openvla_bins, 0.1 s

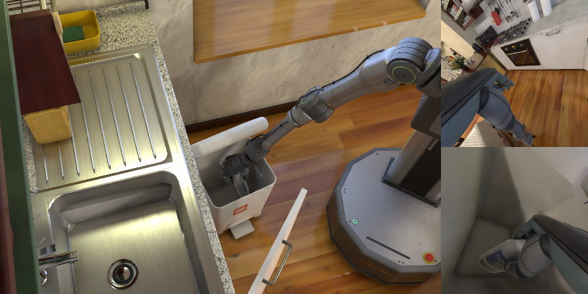R 73 138 2247, 14 44 89, -98 18 7, 39, tips 18 22 148, 24 79 149, 5 80 149, -15 77 144, -33 98 130. L 963 279 1091, -3 50 86, 48 -75 46, 114, tips 18 13 147, 25 -124 148, 5 -124 149, -15 -125 145, -33 -123 122. Camera 2241, 4 -51 -86

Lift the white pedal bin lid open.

128 129 129 128 128 128 55 128 122 130 128 131 130 128 130 129 128 128 128 128 128 128 128 128 128 128 128 128 255 128 128 128 128 128 128 128 128 128 128 128 128 128 128 128
